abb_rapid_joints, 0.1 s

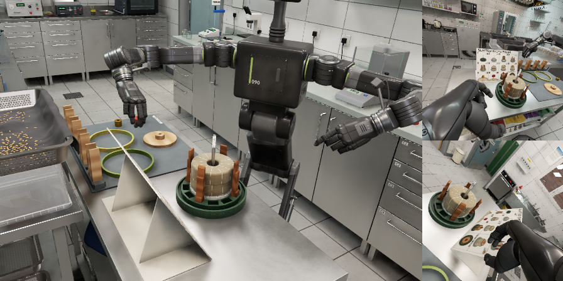R joints 87 53 -75 75 111 -68 -51, 562 -284 257, 14 1 -99, 39 92 6, 22, tips 15 28 124, 23 65 125, 6 65 125, -10 41 66, -21 39 60. L joints 82 75 -75 86 138 -71 -8, 431 317 292, -35 -62 -70, -87 49 0, 43, tips 15 -7 124, 15 -86 125, 6 -44 74, -10 -40 66, -22 -39 59. Torso joints 373. Base. Camera 1427 405 741, -81 -38 -45, -45 89 5
T_ROB_R: MoveAbsJ [87.0,53.5,-75.3,74.9,110.5,-68.4,-50.8], vmax, fine, tool0;
T_ROB_R: g_MoveTo 21.8;
T_ROB_R: Set_thumb [15.4,28.3,124.2];
T_ROB_R: Set_index [23.3,65.4,125.2];
T_ROB_R: Set_middle [6.4,64.9,125.1];
T_ROB_R: Set_ring [-10.1,40.8,66.2];
T_ROB_R: Set_little [-21.0,38.7,59.6];
T_ROB_L: MoveAbsJ [81.5,75.0,-74.6,86.5,137.6,-71.3,-8.3], vmax, fine, tool0;
T_ROB_L: g_MoveTo 43.1;
T_ROB_L: Set_thumb [15.1,-6.8,124.0];
T_ROB_L: Set_index [15.1,-86.2,125.3];
T_ROB_L: Set_middle [6.2,-43.6,74.1];
T_ROB_L: Set_ring [-10.0,-40.3,65.7];
T_ROB_L: Set_little [-21.6,-38.9,59.4];
Set_torso [373.4];
Set_base [0.0,0.0,0.0];

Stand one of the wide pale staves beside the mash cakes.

T_ROB_R: MoveAbsJ [84.6,54.2,-76.1,68.6,108.2,-63.1,-58.1], vmax, fine, tool0;
T_ROB_R: g_MoveTo 21.9;
T_ROB_R: Set_thumb [15.5,27.9,124.2];
T_ROB_R: Set_middle [5.6,64.9,125.0];
T_ROB_R: Set_little [-21.4,38.9,59.0];
T_ROB_L: MoveAbsJ [81.5,75.0,-74.6,86.5,137.6,-71.3,-8.4], vmax, fine, tool0;
T_ROB_L: g_MoveTo 42.7;
T_ROB_L: Set_thumb [15.1,-6.9,124.0];
T_ROB_L: Set_index [15.2,-86.1,125.3];
T_ROB_L: Set_middle [6.2,-43.6,74.2];
T_ROB_L: Set_ring [-10.0,-40.3,65.5];
T_ROB_L: Set_little [-21.4,-38.9,59.5];
